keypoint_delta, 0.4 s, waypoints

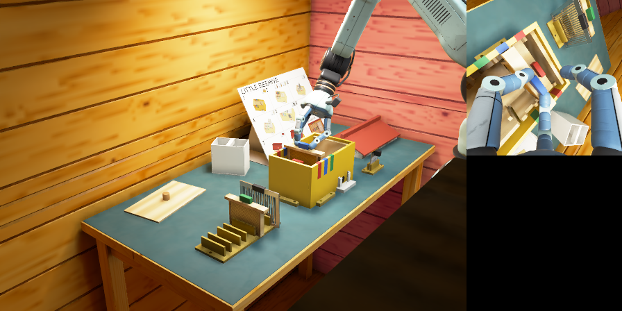R 187 498 1283, -41 77 -49, -91 -30 29, 42, tips 0 -25 149, 29 17 147, -23 15 148. Base. Camera 663, -1 39 92, 100 3 0

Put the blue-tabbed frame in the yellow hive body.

R501506500486496504514504496t500502499i500500500m504496499
